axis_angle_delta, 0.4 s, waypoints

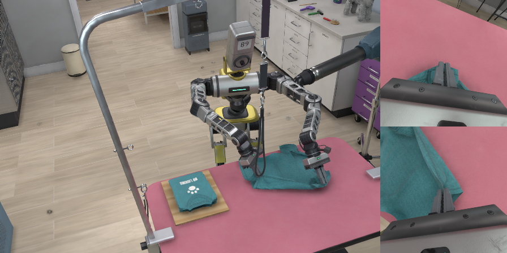R 632 13 958, 26 40 -88, 84 -54 0, 3. L 718 294 959, 62 25 -75, 37 -93 1, 4. Base. Camera 1963 -279 2189, -82 -1 -57, 5 100 -8

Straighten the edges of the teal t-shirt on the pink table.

right position: 6.5 -1.8 0.7; rotation: -0.02 -0.90 -0.43 19.0; gripper: 0.0
left position: 0.0 0.0 0.0; gripper: 0.0
base: 0.0 0.0 0.0
